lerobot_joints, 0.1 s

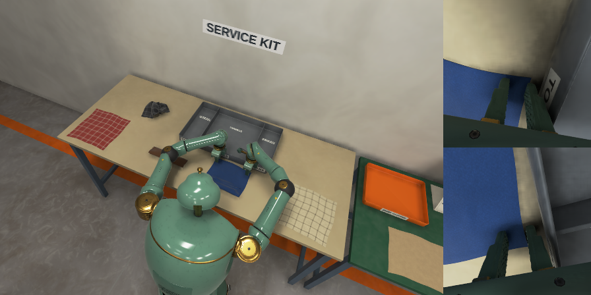R joints 125 17 -113 74 -97 95 -64, 623 -107 13, -2 -1 -100, 100 -8 -2, 25. L joints 105 17 -78 71 126 -123 4, 634 96 14, 1 1 -100, 100 -3 1, 22. Torso joints 157. Base. Camera -241 -193 1287, 59 18 -78, 37 -93 7
{"right_j1.pos": 124.7, "right_j2.pos": 17.4, "right_j3.pos": -112.5, "right_j4.pos": 73.6, "right_j5.pos": -97.4, "right_j6.pos": 95.3, "right_j7.pos": -63.5, "right_grip.pos": 22, "left_j1.pos": 104.7, "left_j2.pos": 16.8, "left_j3.pos": -78.2, "left_j4.pos": 70.8, "left_j5.pos": 125.5, "left_j6.pos": -123.3, "left_j7.pos": 3.9, "left_grip.pos": 20, "t1.pos": 156.5, "forward.pos": 0.0, "left.pos": 0.0, "turn_left.pos": 0.0}

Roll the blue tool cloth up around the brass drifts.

{"right_j1.pos": 124.5, "right_j2.pos": 17.4, "right_j3.pos": -112.5, "right_j4.pos": 73.7, "right_j5.pos": -97.4, "right_j6.pos": 95.2, "right_j7.pos": -63.3, "right_grip.pos": 20, "left_j1.pos": 104.5, "left_j2.pos": 16.7, "left_j3.pos": -78.2, "left_j4.pos": 70.8, "left_j5.pos": 125.3, "left_j6.pos": -123.1, "left_j7.pos": 3.8, "left_grip.pos": 18, "t1.pos": 156.4, "forward.pos": 0.0, "left.pos": 0.1, "turn_left.pos": 0.0}
